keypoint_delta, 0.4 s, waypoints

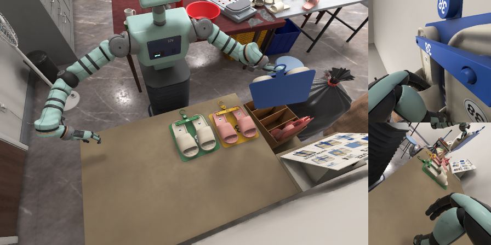R -453 788 351, 2 100 -1, 100 -2 7, 40, tips 12 13 104, 17 66 105, 3 66 106. L 430 592 539, 34 78 -53, -88 46 10, 47, tips 13 -11 104, 17 -69 105, 3 -72 105. Base. Camera 1715, 0 86 50, 100 0 0

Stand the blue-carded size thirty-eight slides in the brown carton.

R499500500505500501497500499t500500500i501500500m500500500 L577511523503487488484519516t504459485i499530492m500516497 B499500500
